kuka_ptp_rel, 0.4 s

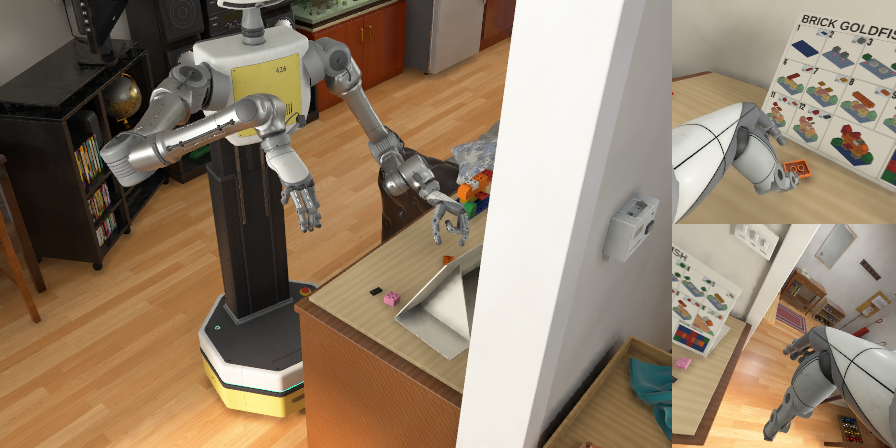R joints 71 59 -40 99 -117 90 -133, 660 -201 357, 0 0 -100, 100 0 0, 104, tips 9 -10 133, 25 112 135, 7 113 135, -11 113 131. L joints 7 29 -23 113 -7 -63 104, 641 282 69, 55 -45 -71, -63 -78 0, 30, tips 13 -19 134, 16 -83 135, 7 -47 80, -11 -43 71. Torso joints 803. Base. Camera 1773 -791 1187, -70 43 -57, 53 85 -2

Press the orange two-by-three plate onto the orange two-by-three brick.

L: PTP_REL {A1 0.87, A2 -3.43, A3 -1.04, A4 -6.61, A5 -3.32, A6 4.43, A7 0.73}
L: GRIP(29.2)
